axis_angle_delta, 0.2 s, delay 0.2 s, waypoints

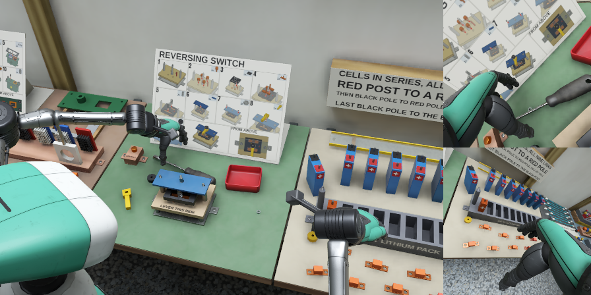R 535 -308 1069, 0 0 -100, 100 0 0, 96, tips 15 -12 123, 21 106 124, 4 106 125, -13 107 122, -28 104 102. L 588 308 921, 0 -1 -100, -98 -21 0, 88, tips 16 5 124, 24 -97 126, 6 -100 125, -10 -40 66, -22 -39 59. Base. Camera -41 -550 1926, 50 52 -69, 68 -73 -5

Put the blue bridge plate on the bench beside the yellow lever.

right position: 0.0 0.0 0.0
left position: -3.8 -5.9 3.9; rotation: -0.03 0.09 1.00 6.4; gripper: 7.2; thumb: 0.0 -1.0 0.0; index: 0.0 0.5 0.0; middle: 0.0 0.7 0.0; ring: 0.1 0.0 0.0; little: 0.0 0.0 0.0
base: 0.0 0.0 0.0
